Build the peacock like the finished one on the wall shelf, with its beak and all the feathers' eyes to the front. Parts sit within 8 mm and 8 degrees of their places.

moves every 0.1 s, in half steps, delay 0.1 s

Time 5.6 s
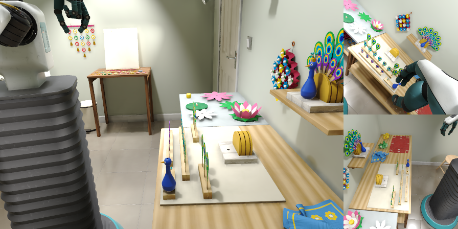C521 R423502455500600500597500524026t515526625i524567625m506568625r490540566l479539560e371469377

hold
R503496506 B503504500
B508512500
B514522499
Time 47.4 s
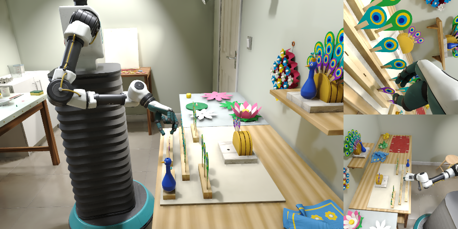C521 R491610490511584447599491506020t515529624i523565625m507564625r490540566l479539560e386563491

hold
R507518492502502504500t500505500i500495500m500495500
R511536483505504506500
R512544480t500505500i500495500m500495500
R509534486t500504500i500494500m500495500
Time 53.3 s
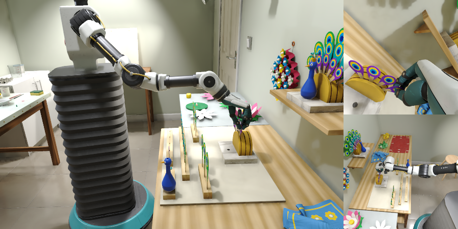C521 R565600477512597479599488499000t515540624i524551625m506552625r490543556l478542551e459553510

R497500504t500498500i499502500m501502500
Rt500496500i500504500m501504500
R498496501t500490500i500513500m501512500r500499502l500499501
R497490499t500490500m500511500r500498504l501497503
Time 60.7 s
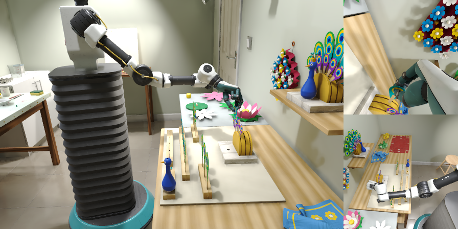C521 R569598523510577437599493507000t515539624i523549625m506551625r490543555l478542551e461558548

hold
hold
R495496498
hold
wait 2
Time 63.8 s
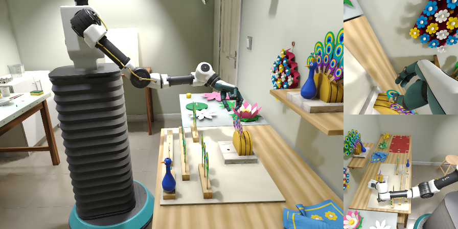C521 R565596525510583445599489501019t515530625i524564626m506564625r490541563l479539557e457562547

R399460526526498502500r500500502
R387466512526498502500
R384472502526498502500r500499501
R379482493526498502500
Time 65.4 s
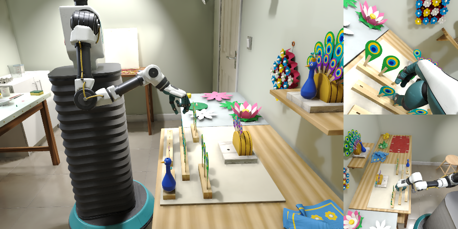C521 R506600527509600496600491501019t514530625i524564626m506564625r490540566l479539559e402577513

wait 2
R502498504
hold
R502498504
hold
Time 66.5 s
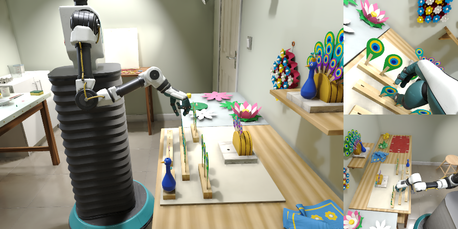C521 R507604528508600496600492501014t515533625i524561626m506563626r490540566l479539559e403578516

R503520505t500505500i500494500m500494500
R501508502t500505500i500494500m500494500
Rt500505499i500494499m500494499
Rt500505499i499497499m500498499
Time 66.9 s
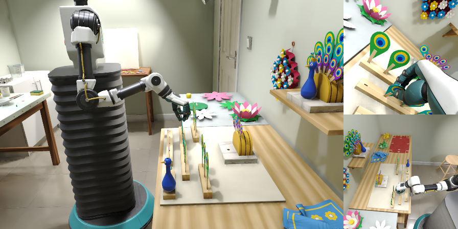C521 R508610529507600496600493500001t515539625i524554626m506555626r490540566l479539559e402579519

R499496503t501511496i499495498m500496498r500500498l500501499
R499490503t502517493i498493497m499494496r500500497l501500497
R500472504t502518493i498492497m499492496r500500497l501501497
R502450504i498491496r500500497
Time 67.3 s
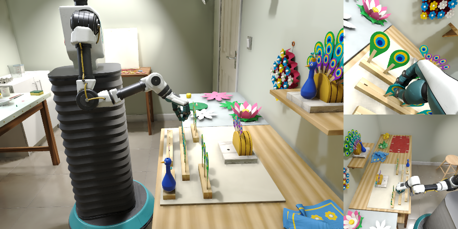C521 R507609529507600496600493500000t515542624i524553626m506554625r490540564l479539558e402579519

R505424504494500501500r500500497l501501498
R507408505488500499500r500500497l500500498
R516394505479500500500r500500497l500500498
R526388502473500501500
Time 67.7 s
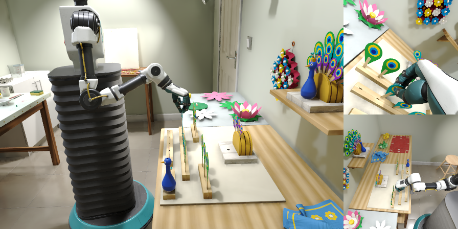C521 R508597529508599492600492500000t515542624i524552625m506554625r490540561l479540555e407579520

R540392499470500500500i497492497r500501497l500501498
R554398496470498500500
R573414493473498501500
R590430491477500499500i498491496r499501499l500501499
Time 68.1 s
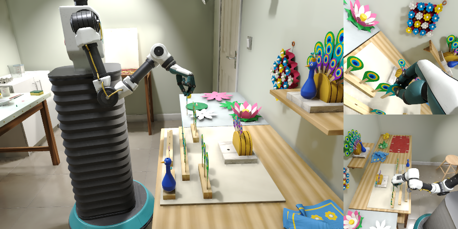C521 R515576528508596474600492502000t515542624i524553625m506554625r490541557l479541552e425579532

R603452489483500498500
R608470491486500498500
R613486491487500498500r500502499l500500499
R613498492487500498500
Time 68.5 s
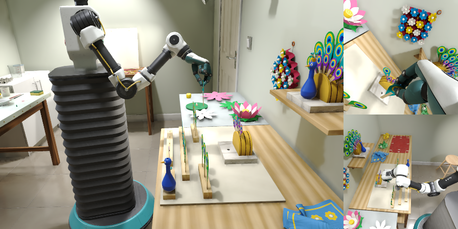C521 R535566525508592462600493503000t515542624i524552625m506554625r490542557l478542552e445571538

R611510492485498497500
R607524489482498496500
R595546479482498496500
R578564468485500497500
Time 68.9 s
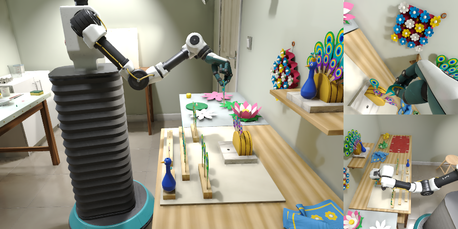C521 R557567522509588453600493505000t515542624i524552625m506554625r490543556l478542551e459561542

R550574458489500497500
R529574456492500497500
R510560463496498497500
R500540475
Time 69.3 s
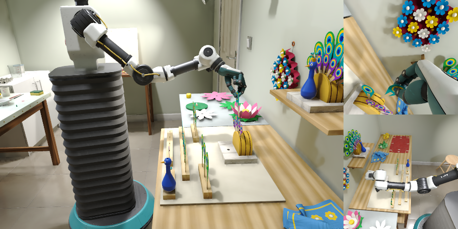C521 R569580515509584446600493505000t515542624i524552625m506554625r490543556l478542551e463557540

R496518488
hold
hold
hold
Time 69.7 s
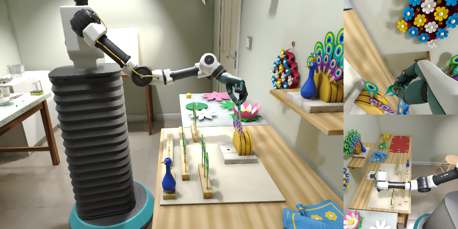C521 R570586511510583446599492506000t515542624i524552625m506554625r490543556l478542551e462558538

hold
hold
R496494500
hold
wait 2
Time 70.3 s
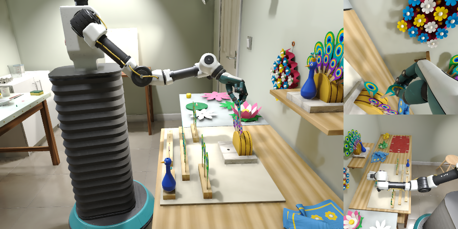C521 R569586511510583446599492506000t515542624i524552625m506554625r490543556l478542551e462558538

R496504500498506496500
R494510497497510495500
R494518492497508495500
R497520486
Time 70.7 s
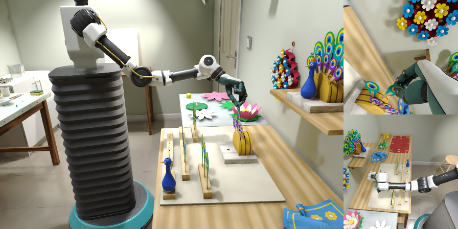C521 R569588510510583444599490502000t515542624i524552625m506554625r490543556l478542551e462559538

R497524481
R498524483
R498524483
R499522485
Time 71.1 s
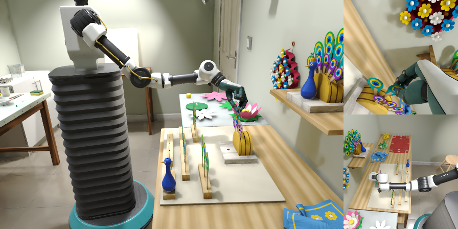C521 R569593507510582444599489501000t515542624i524552625m506554625r490543556l478542551e461559536

R497512490
hold
hold
hold
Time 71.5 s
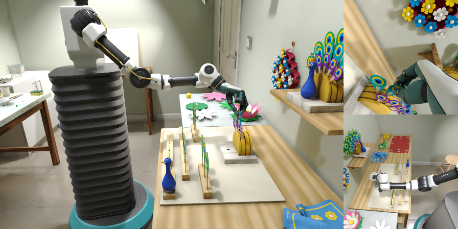C521 R569596505510582444599489501000t515542624i524552625m506554625r490543556l478542551e461559535

hold
R497498499t501509497i498495498m500496498
Rt500499500i500499500m500499500
R497500499t500498500i500502500m500502500
Rt500496500i500504500m500504500
R498496501t500490500i501511500m500511500r500499502l500499501
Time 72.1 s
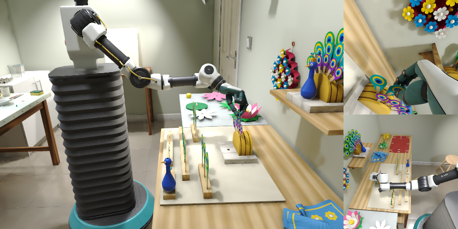C521 R569596505510582444599489501000t515539624i524554625m506555625r490543556l478542551e461559535

R498486505t500490500i500511500r500500504l501497503
R498474517i500507500m500506500r500499505l501498505
R495460525502500499500r500497505
R486448534504500500500r500497504
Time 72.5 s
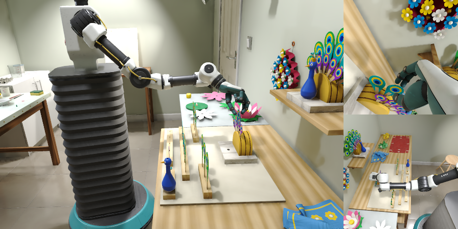C521 R569594506510582444599489501019t515530624i524564625m506565625r490542560l478539555e461559536

R474440536509500500500r500498503l500501503
R446442535516500501500r500500502
R418448529522498502500r500500502l500500502
R395460519526496502500l500500501
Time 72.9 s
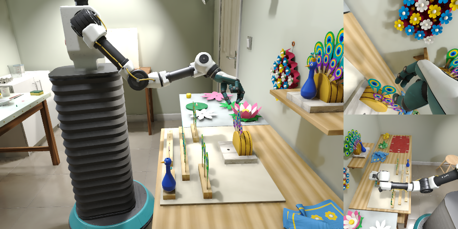C521 R560583514510587453599489501020t515529624i524564625m506565625r490540565l478540558e455564536

R385474508526496502500r500500502
R384492498526498502500l501500501
R383506492524498503500
R384518486524498503500
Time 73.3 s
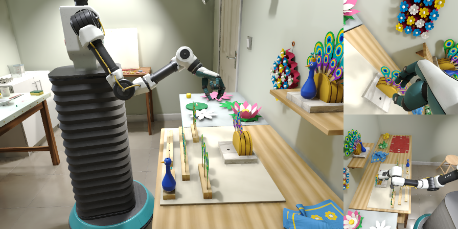C521 R541580515511594467599489501020t515529624i524564625m506565625r490540566l479540559e443571527

R385528483524498503500l500499501
R389538482526498502500
R395548485526498502500
R410558488524498503500
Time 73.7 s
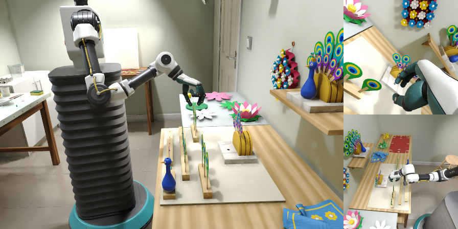C521 R519587512511598482599489501020t515529624i524564625m506565625r490540567l479539560e421571504

R429562494522498504500
R458554497515498503500
R479540499510498502500
R496520500
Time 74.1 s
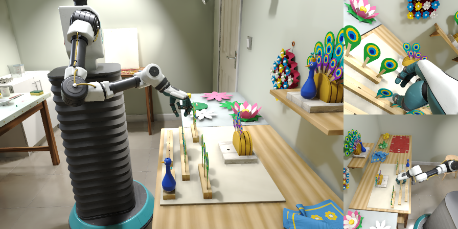C521 R506598511509599495600491501020t515529624i524564625m506565625r490540567l479539560e404560485

R500508500
hold
hold
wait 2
R502498504
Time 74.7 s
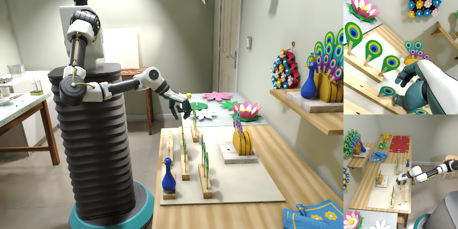C521 R506600511509599496600491502020t515529624i524564625m506565625r490540567l479539560e402559484

R505498504
hold
hold
hold
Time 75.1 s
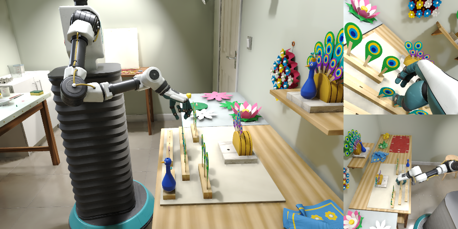C521 R507600511509599496600491502020t515529624i524564625m506565625r490540567l479539560e402560485

R504522507499502503500t500505500i499495500m500495500
R506544511500504504500
R507550512t500505500i500495500m500495500
R504538507t500505500i500495500m500495500
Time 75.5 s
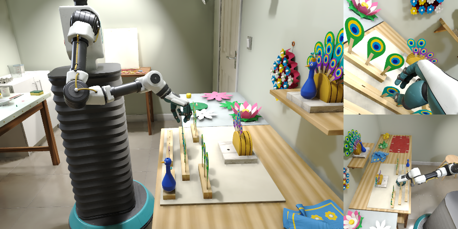C521 R507606512507600496600493500012t515533624i523560625m506560625r490540567l479539560e402565490

R502520504t500504500i500495500m500495500
R501506502t500505500i500495500m500495500
Rt500505500i500495500m500495500
Rt500505500i500495500m500495500
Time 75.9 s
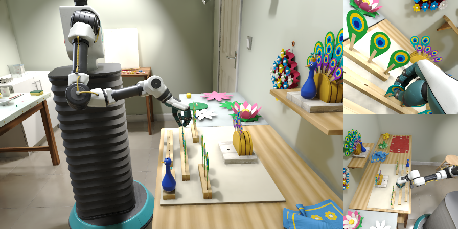C521 R508610513507600496600493500001t515538625i524554626m506554625r490540567l479539560e402568495

Rt500502499i500498499m500499499
R499492503t501509497i499496498m500497498r500501498l500501498
R499474503t502516494i498494497m500494496r500500497l501500497
R502450504t502517493i498493497m499493496r500500497l501500497
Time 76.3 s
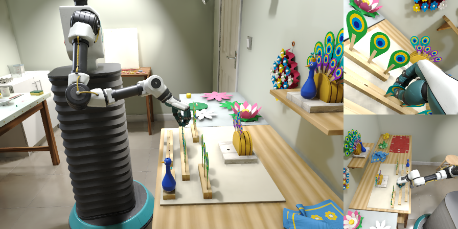C521 R507609513507600496600493500000t515540624i524552625m506553625r490540565l478539559e402568495

R513428502t502517493i498492497m499491496r500500497l501501497
R526416502498500501500r500500497l501500497
R547410500496500500500t502516494r500500497l500500498
R565410500493500499500r500500497l500500498
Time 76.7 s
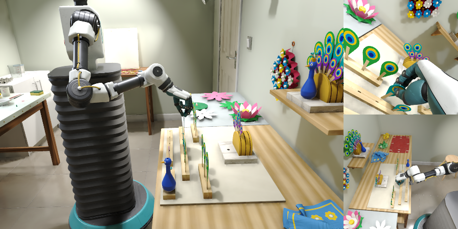C521 R511596512507600496600493500000t515541624i524552625m506552625r490540562l479540555e407563489

R582412498491498500500
R588420495491498500500r500501497l500501498
R596428490488500499500
R598436489486500498500
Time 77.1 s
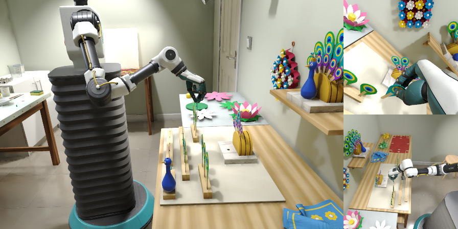C521 R526580511507599490600493501000t515541624i524552625m506552625r490540558l479540553e425564494

R604444486483500498500r500501499l500501499
R606452483483500498500
R608464477483500498500
R608474473483500498500r499501499l500501499
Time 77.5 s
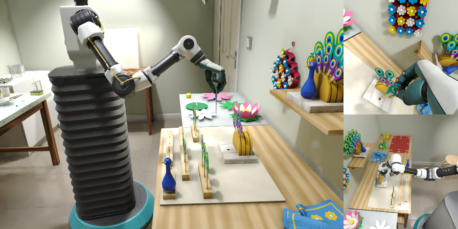C521 R547570507508598480600492502000t515541624i524552625m506552625r490541557l478541552e447563510

R600492468
R591510462495500496500
R562536459504500495500
R536554461512500496500
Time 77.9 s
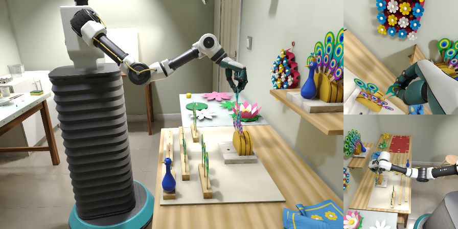C521 R567570500508597475600492503000t515541624i524552625m506552625r490542556l478542551e463553519

R512556471510502497500
R502542483505502497500
R496522493
hold
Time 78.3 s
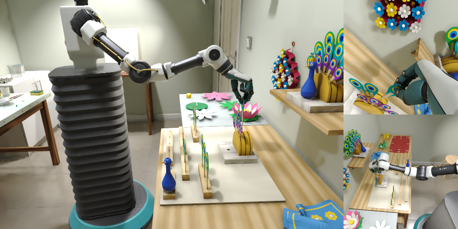C521 R570580495509598481600491502000t515541624i524552625m506552625r490542556l478542551e465550518

hold
hold
hold
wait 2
R494494501
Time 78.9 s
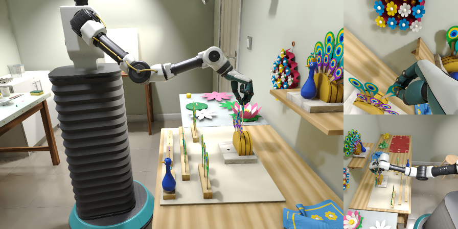C521 R570580495510598481600491502000t515541624i524552625m506552625r490542556l478542551e464551517

hold
hold
hold
R496502502502500499500
R496510500
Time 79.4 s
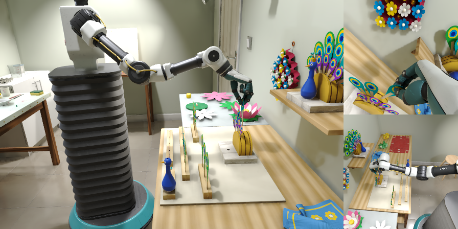C521 R569580495510598481600491501000t515541624i524552625m506552625r490542556l478542551e464551517

R496520497
R498524496
R498528496
R498528496
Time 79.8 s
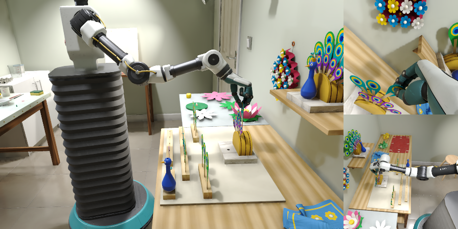C521 R569584494510598481600490501000t515541624i524552625m506552625r490542556l478542551e463552517

R495528496
R497526495
R496516497
R498504501
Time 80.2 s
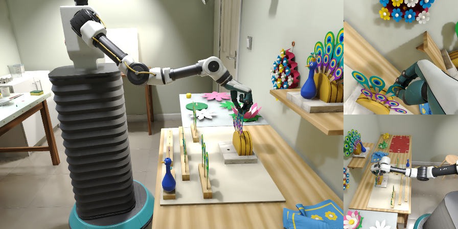C521 R569590493510598481600490501000t515541624i524552625m506552625r490542556l478542551e463553517

hold
hold
hold
Rt501508497i499496498m500496498
R496500500t500499500i500499500m500499500
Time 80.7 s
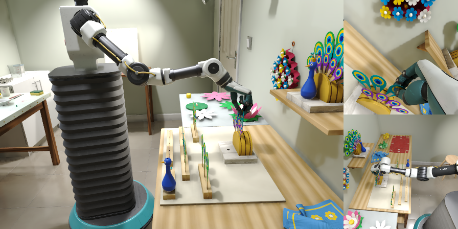C521 R569591493510598481599490501000t515541624i524552625m506552625r490542556l478542551e463552517

Rt500498500i500502500m500502500
Rt500496500i500504500m500505500
R498494501t500491500i501511501m500512500r500499502l500499501
R497486504t500490500i500511500m500511500l501498505
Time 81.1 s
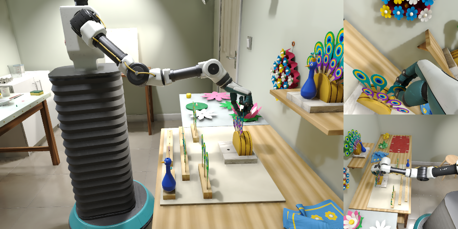C521 R569592493510598481600490501003t515537624i524555625m506556625r490542556l478542551e462553517

R497470508t500494500m500507500r500499506l500499503
R496454509m500502500r500499504l501498505
R486438512503500501500l501499504
R471432513r500500502
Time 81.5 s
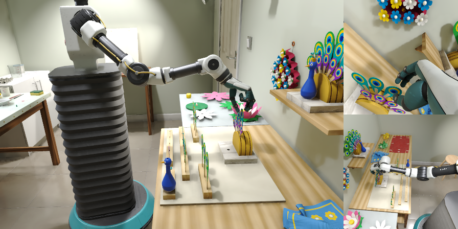C521 R569586494510598481600490501020t515529624i524564625m506565625r490540562l478540556e463552517

R439436514505500502500r500500502l500500502
R409448512507500501500r500500502
R387468509504500500500r500500502l500500501
R380490509500500500500r500500502
